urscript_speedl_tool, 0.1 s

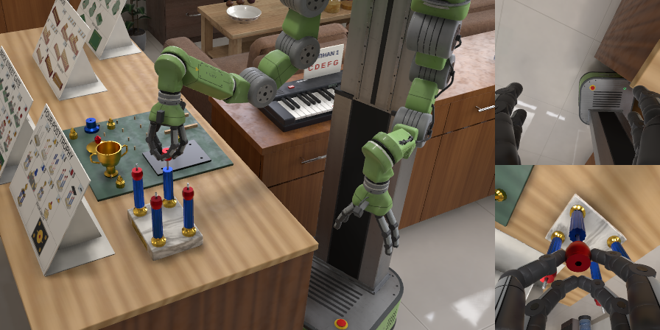R -190 975 1416, -10 96 -25, 93 0 -37, 25, tips 18 -19 146, 18 22 146, -18 5 145, -18 -5 145. L 346 1048 1196, 0 100 0, -78 0 63, 126, tips 18 74 147, 18 -74 147, -18 -74 147, -18 74 147. Base. Camera 1956, 2 58 82, 100 -4 0

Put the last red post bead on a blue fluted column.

speedl(in_tool([0.025, -0.002, 0.078, 0.00, 0.00, 0.00]), a=5) # right
rq_move(234) # right
set_thumb([0.000, 0.000, 0.000]) # right
set_index([0.000, 0.000, 0.000]) # right
set_middle([0.000, 0.000, 0.000]) # right
set_ring([0.000, 0.000, 0.000]) # right
speedl(in_tool([0.000, 0.000, 0.000, 0.00, 0.00, 0.00]), a=5) # left
rq_move(0) # left
set_thumb([0.000, 0.000, 0.000]) # left
set_index([0.000, 0.000, 0.000]) # left
set_middle([0.000, 0.000, 0.000]) # left
set_ring([0.000, 0.000, 0.000]) # left
set_base([0.000, 0.000, 0.00])
